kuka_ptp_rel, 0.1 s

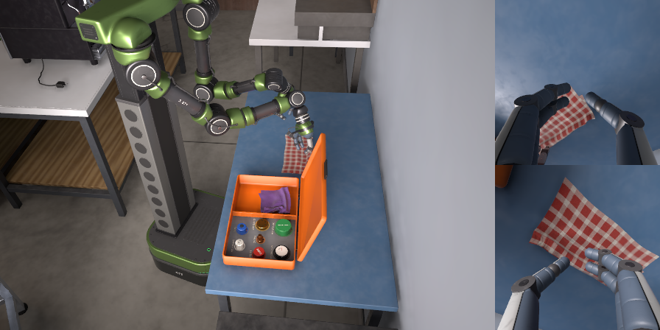R joints -43 32 64 141 86 76, 563 135 73, 0 0 -100, -83 55 0, 22, tips 0 -20 145, 12 19 146, -12 19 146. L joints 4 -9 124 -32 -89 -131, 423 305 103, 1 0 -100, 50 87 0, 22, tips 0 20 145, 12 -19 147, -12 -19 147. Torso joints 673. Base. Camera 927 -1199 1334, -31 64 -70, 92 39 -5

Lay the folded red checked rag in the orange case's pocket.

R: PTP_REL {A1 -0.82, A2 1.53, A3 -2.71, A4 0.13, A5 2.52, A6 4.94}
R: GRIP(22.3)
L: PTP_REL {A1 0.55, A2 -1.58, A3 2.34, A4 -2.28, A5 -4.05, A6 3.91}
L: GRIP(22.3)
